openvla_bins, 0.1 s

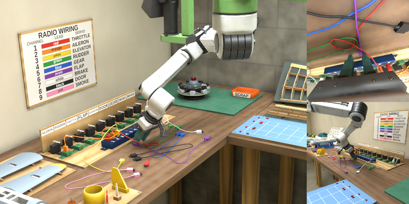R -55 147 1907, -40 68 62, -67 25 -70, 28. Base. Camera 756, -3 -95 -31

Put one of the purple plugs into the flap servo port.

126 130 127 128 128 128 75 128 128 128
